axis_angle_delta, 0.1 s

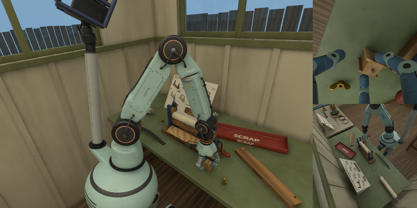R 244 -228 51, 10 0 -99, 99 0 10, 52, tips 0 -45 147, 26 13 149, -25 13 149. Base. Camera -347 -580 740, 57 68 -45, 74 -67 -8

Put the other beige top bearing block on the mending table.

position: 0.0 0.3 3.3; gripper: 7.4; thumb: 0.0 -0.2 0.0; index: 1.2 0.8 -0.3; middle: -1.2 0.8 -0.3
base: 0.0 0.0 0.0
